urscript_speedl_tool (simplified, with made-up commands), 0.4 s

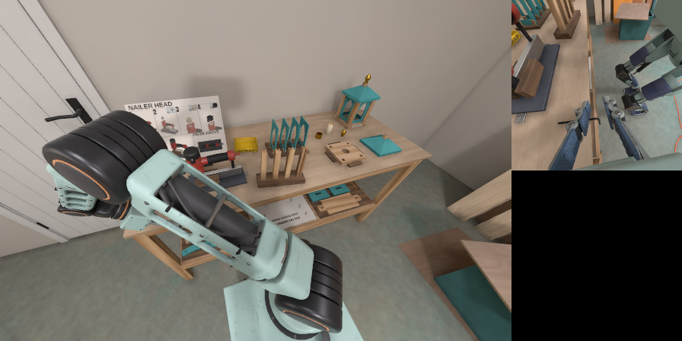R -264 575 300, 62 75 21, 41 -9 -91, 30. Base. Camera 616, 0 72 69, 100 0 0

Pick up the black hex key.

speedl(in_tool([-0.005, -0.001, -0.013, 0.28, -0.62, -1.29]), a=5)
rq_move(200)
set_base([0.000, 0.000, 0.000])
